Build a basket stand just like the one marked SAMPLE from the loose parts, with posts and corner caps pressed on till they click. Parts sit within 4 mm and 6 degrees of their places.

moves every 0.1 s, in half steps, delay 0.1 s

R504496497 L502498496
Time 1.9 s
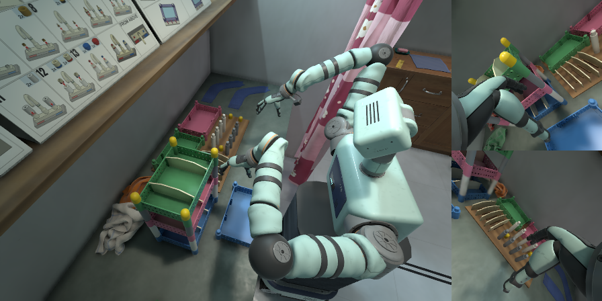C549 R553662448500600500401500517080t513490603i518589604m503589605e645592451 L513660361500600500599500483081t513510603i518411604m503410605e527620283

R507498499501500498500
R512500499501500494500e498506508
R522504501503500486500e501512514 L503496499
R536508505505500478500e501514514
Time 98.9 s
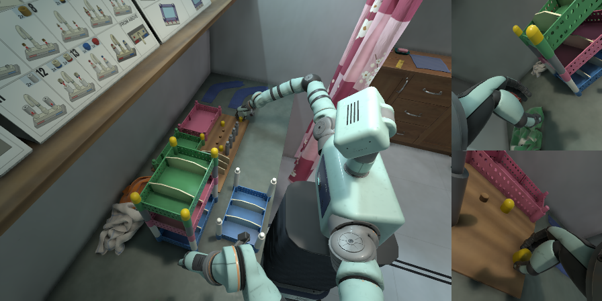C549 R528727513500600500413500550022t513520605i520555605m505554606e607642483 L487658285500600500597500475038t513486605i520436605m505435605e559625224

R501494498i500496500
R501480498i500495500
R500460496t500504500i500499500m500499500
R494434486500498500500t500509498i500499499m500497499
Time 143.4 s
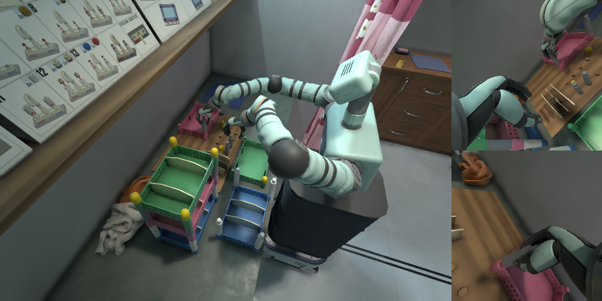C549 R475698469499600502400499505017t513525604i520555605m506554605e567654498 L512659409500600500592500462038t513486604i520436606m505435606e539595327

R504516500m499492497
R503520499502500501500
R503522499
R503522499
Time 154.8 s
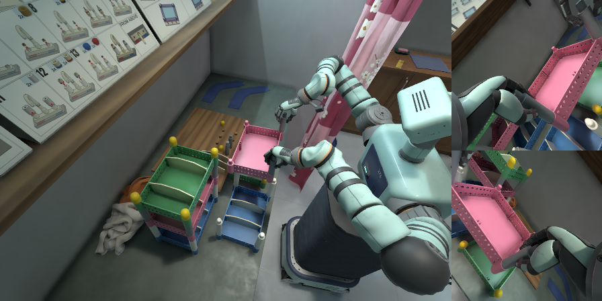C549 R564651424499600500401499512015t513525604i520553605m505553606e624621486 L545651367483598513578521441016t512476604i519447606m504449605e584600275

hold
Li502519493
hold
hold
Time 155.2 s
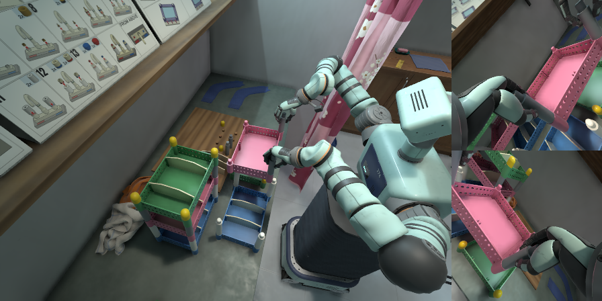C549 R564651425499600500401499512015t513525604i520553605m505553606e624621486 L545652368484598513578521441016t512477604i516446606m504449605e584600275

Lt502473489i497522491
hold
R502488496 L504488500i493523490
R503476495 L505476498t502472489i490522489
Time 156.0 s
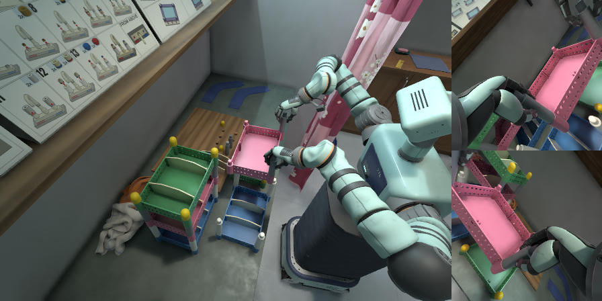C549 R563648419499600500401499512015t512525604i520553605m505553606e619618482 L544648363483598513578521441015t511476604i520448606m504449605e587601270

R487504402 L486504399t506472489i498520492m501511495
R487504405 L488504403t505472488i504518493m501510495
R489504406499498502500 L489504406
R488506408 L488504408t502472488i502519492m500508496
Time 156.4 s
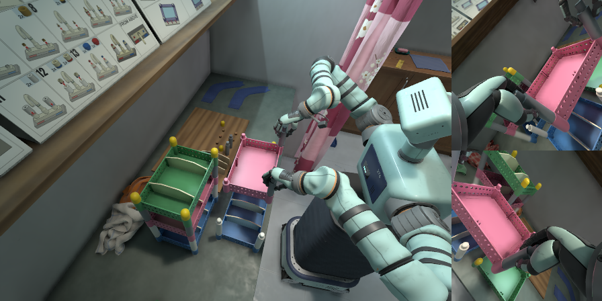C549 R559649399500600501401500512015t512525604i520553605m505553606e605613467 L541649341483598513578521441016t514477604i515447606m505451604e597609254

R487506409e450498419 L488504412t500472489i498522491m500507497
R489506415e456506422 L489506419
R493514442e469512447 L494514444i495523490
R498524474e482516474 L499522477i489522489
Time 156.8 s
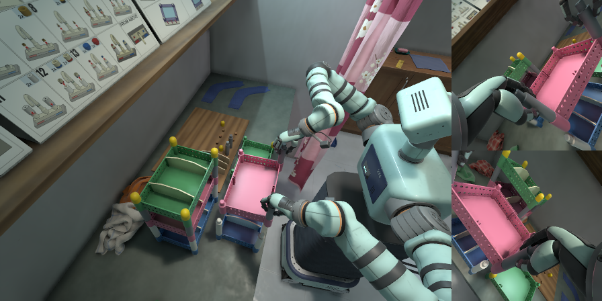C549 R556651378500600501401500511015t512525604i519553605m505553606e594611449 L537652321483598513578521442014t514476604i527450606m506450605e608617243

R500522496 L503520499
R502512505 L503510504t504473489i496521490m500511495
R504502505 L504502502
R504498500
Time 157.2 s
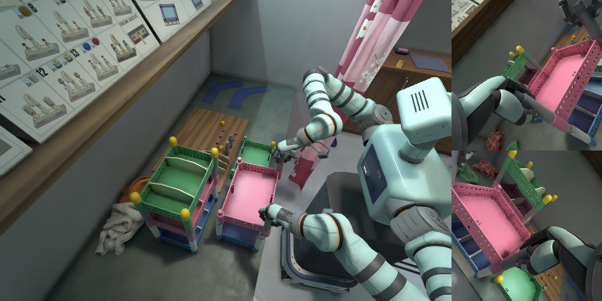C549 R555656375500600500401500511015t512525604i520553605m505553606e592614446 L537656318483598513578521441016t511476604i521448606m505449605e610618242

Li501519492m499509496
hold
hold
Li498520492
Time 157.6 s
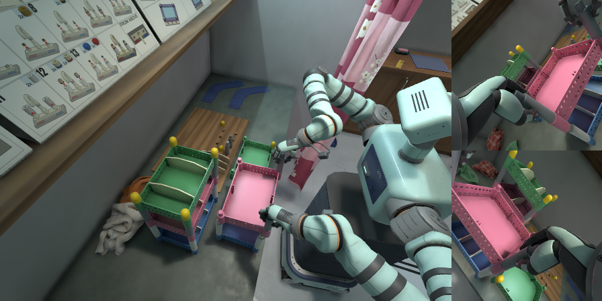C549 R555657374499600500401499511015t512525604i520553605m505553606e592614446 L537657317483598513578521441016t513477604i519447606m506449605e610618242

Lt502472489i497521491
hold
hold
Li492522490
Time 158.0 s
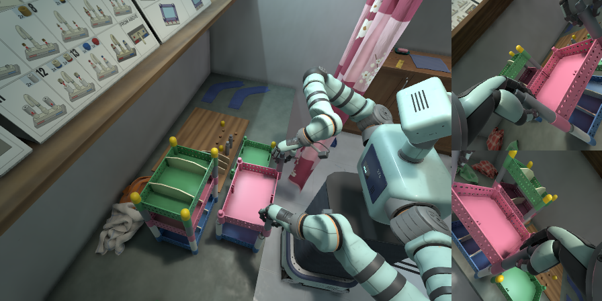C549 R555657375499600500401499511015t512525604i520553605m505553606e592614446 L537657317483598513578521442015t513477604i524448606m505450605e610618242

R504498502501500503500 L504498505501500503500
R504500502 L504500505
R504500502500500504500 L504500502501500503500t504472489i494521490m500510495
R504500502502500505500 L502500501502502505500
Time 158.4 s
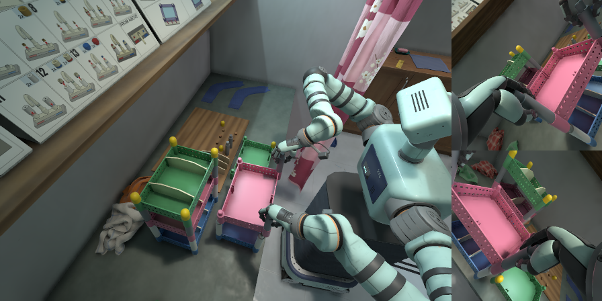C549 R555657375499600501401499511015t512525604i520553605m505553606e592614446 L537657318483598513578522442015t511477604i522448606m505449606e610618242

R504500502 L502500501
R504500502501500503500 L504500502503500504500t505472489i497520491
R505500503500500504500 L504500502502500505500
R505500503502500505500 L504500502
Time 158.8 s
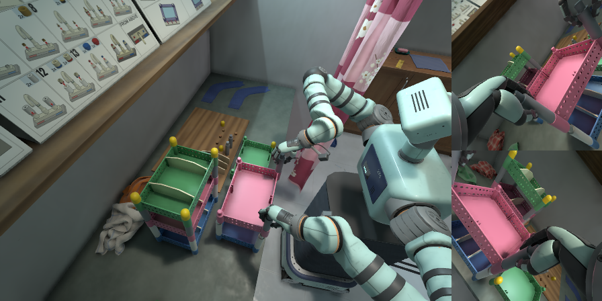C549 R555658375496600501401496511015t512525604i520553605m505553606e591614446 L537658318480597514577524442016t511477604i519448606m506449605e611619241

R504500502 L504500502503500504500
R504502502501502503500 L502500501502500505500
R504502502502502505500 L502500501502500505500
R504500502 L504500502
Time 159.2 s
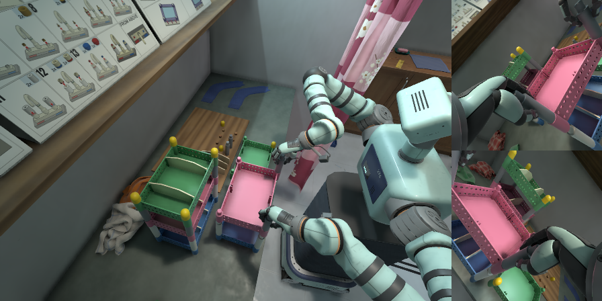C549 R555659375494600502401493512015t512525604i520553605m505553606e591614446 L536659318477596515576527441016t511477604i519447606m506449605e611620241

R506498501501500503500 L504498502501500503500
R505502503 L504502502
R504508502 L504508502
R504516502 L502514501
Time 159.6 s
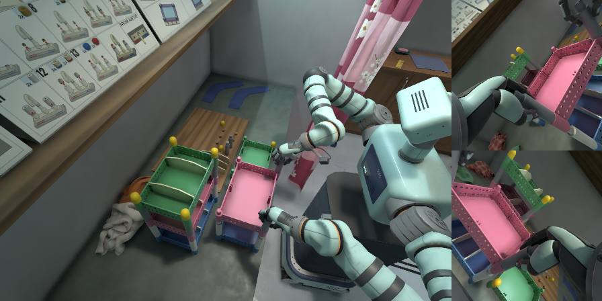C549 R556660375491600503401491512015t512525604i520553605m505553606e591614445 L536660318476596516576529441016t511477604i519447606m506449605e612620240

R504518502 L502516501
R504518502t502526490i498486495m500483491 L504516502
R504516502 L504516502
R501510503 L504510502
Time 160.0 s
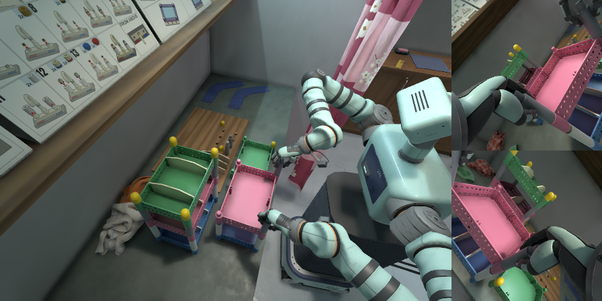C549 R556665375492600503401491512015t512525604i520553605m505553606e590616445 L536665318476596515576528442016t511477604i519448606m506449605e611621240

R504504502m498484492 L504504502
R504500500
L502500501t506472489
hold
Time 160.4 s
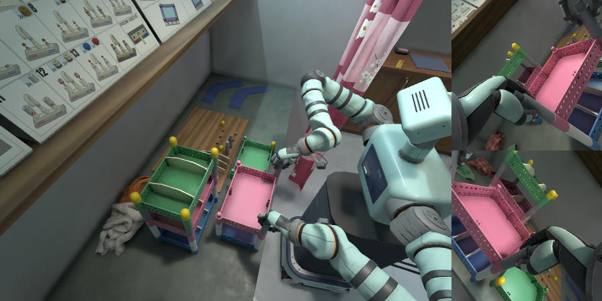C549 R556666375491600503401491512016t513524604i520553605m507553605e590617445 L537667318476596516576529442016t511477604i519448606m506449605e611621240

hold
Rt501518494i498491497m499489495 L502498501t504481494i499513495m499507497
R502496501t500504499i500498499m500497499 L502496501t501495499i500503499m500502499
Rt500499500i500501500m500501500 Lt500501500i500499500m500499500
Rt500499500i500501500m500501500 Lt500502500i499499500m501499500
Rt500499500i500502500m500502500 L504496502t500502500i499498500m500498500
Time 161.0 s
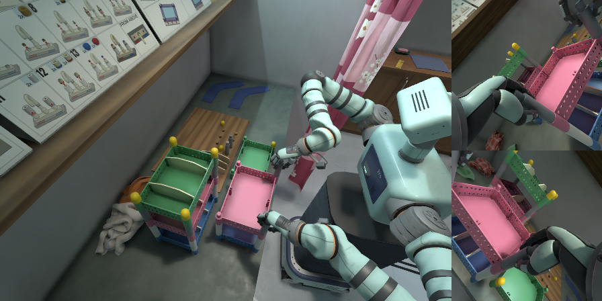C549 R555666375492600503401491512018t513523604i520554605m506554606e590617445 L536667318476596516576529442019t512478604i520446606m506448605e611621240

Rt500498500i500502500m500502500 Lt500502500i499498500m500498500
Rt500494500i500507500m500508499 Lt500506500i499493500m500492500
R504494502t500490500i500509500m500511499 L504494502t501509500i500490499m500487499
R504480502t500493500m499508499 L504484502t501506500i501492499m500490499
R503464504m499504500 L503470504t501502500
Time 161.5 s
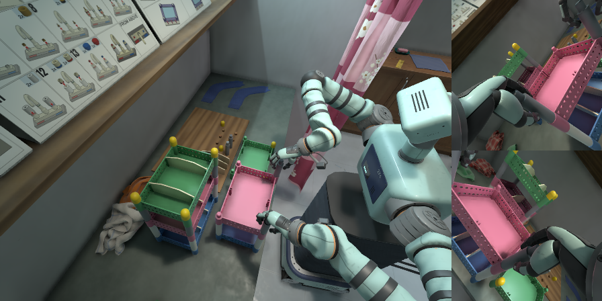C549 R556666375491600503401491512031t512517605i520560605m506561605e590617445 L536666318476596516576529442032t512484604i519439606m506440606e611621240

R500452513498494499500m499500500 L504446502m500499500
R494450524496488498500t500505500i500498500m500498500 L504422502
R487486545495480497500t500507500i500492500m500492500 L503410504
R479530564493470496500t500506500i500491500m500490500e510590587 L501408503
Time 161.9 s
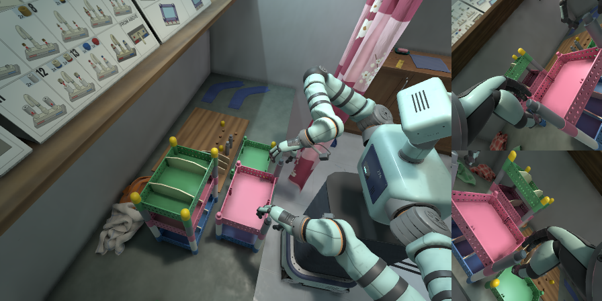C549 R555657377492600502401492507038t512514604i520564605m505565605e593614449 L537655317476596516576529442039t512486604i520435605m506435605e612620240

R475550573490466497500t500505500i500496500m500496500 L500416504e495480509
R474554574490466497500t500504500i500496500m500496500 L503430504e495482509
R477552572491466495500t500504500i500498500 L504456500e497488505
R479552568491466495500t500503499
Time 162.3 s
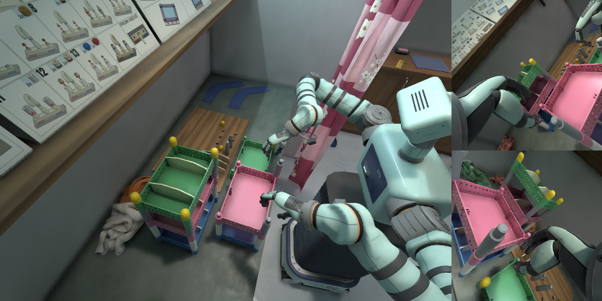C549 R549666392495600494402494483023t513521605i520557605m505557605e598634469 L536638318476596516576529442038t512486604i520435605m506435605e612616242

R477550569492464498500t501512497i499494499m500493498 L503498499
R476552571492464498500t500503500i499499500m500499500 L502502501
R475552573491466495500t501510498i499496499m500496499
R476550571491466495500t500495501i500503500m500503501 L502500501
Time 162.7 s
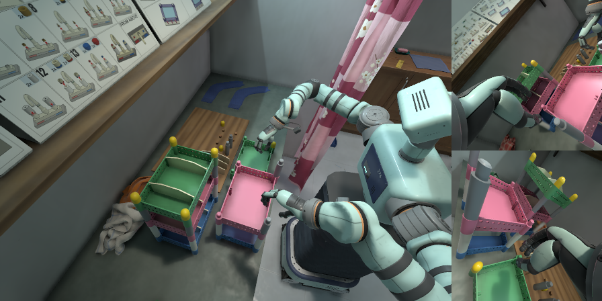C549 R544678407501599487409496458010t513529603i520552605m505552604e609649481 L537637318476596516576529442038t512486604i520435605m506435605e612616242

R475550568492466498500i501503501
R475552568492466498500i501503501
R477552569493464496500
R476552566493466496500
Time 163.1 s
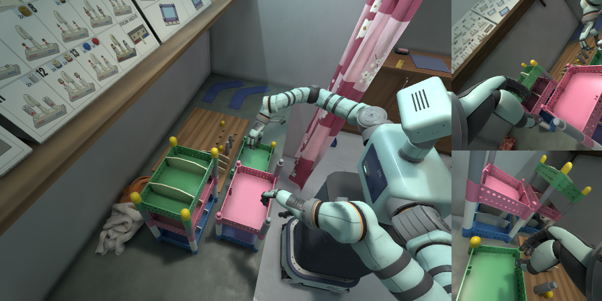C549 R538690422509598481423495436016t513525604i520555605m505554605e613659483 L537637318476596516576529442038t512486604i520435605m506435605e612616242

R479558557494470499500
R485560544496476500500
R494550524498488499500
R499536506
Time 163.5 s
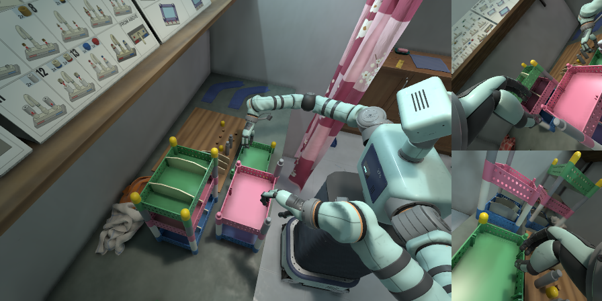C549 R533703435516596478439492421018t513524604i520555605m505555605e610667479 L536637318476596516576529442038t512486604i520435605m506435605e612616242

R503520499
R503508499
R503502499
hold
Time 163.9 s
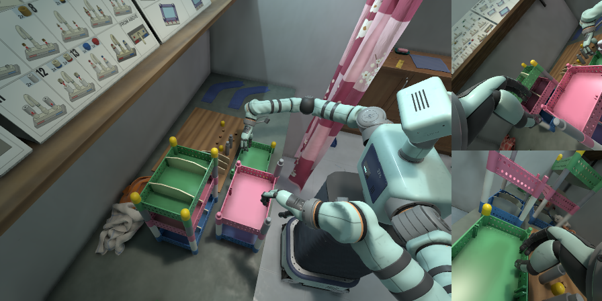C549 R533709436516596478440492420018t513524604i520555605m505555605e610670477 L537637318476596516576529442038t512486604i520435605m506435605e612616242

hold
hold
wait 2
R504494500 L504496500
hold
